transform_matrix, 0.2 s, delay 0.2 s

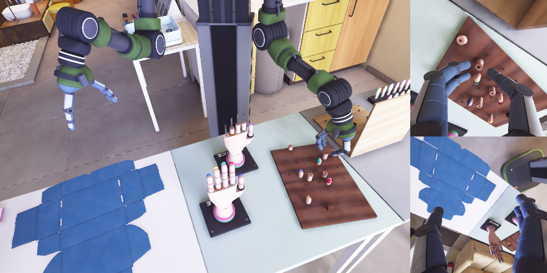R 564 -269 353, 0 0 -100, -94 35 0, 126, tips 0 -75 146, 12 74 147, -12 74 147. L 342 461 65, -7 -10 -99, 55 82 -12, 29, tips 0 24 145, 12 -23 147, -12 -22 146. Base. Camera 1031 237 792, -67 -24 -71, -24 97 -10
right matrix: -0.348 -0.938 -0.005 0.564 -0.938 0.348 -0.004 -0.269 0.005 0.003 -1.000 0.353; gripper: 0.126; thumb: 0.000 -0.075 0.146; index: 0.012 0.074 0.147; middle: -0.012 0.074 0.147
left matrix: -0.830 0.553 -0.070 0.342 0.557 0.824 -0.100 0.461 0.003 -0.122 -0.992 0.065; gripper: 0.029; thumb: 0.000 0.024 0.145; index: 0.012 -0.023 0.147; middle: -0.012 -0.022 0.146
base: 0.000 0.000 0.000

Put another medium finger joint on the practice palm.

right matrix: -0.348 -0.938 -0.005 0.565 -0.938 0.348 -0.003 -0.269 0.005 0.004 -1.000 0.353
left matrix: -0.831 0.553 -0.070 0.342 0.557 0.825 -0.100 0.461 0.002 -0.122 -0.993 0.040; gripper: 0.016; thumb: 0.000 0.019 0.145; index: 0.012 -0.015 0.147; middle: -0.012 -0.015 0.146
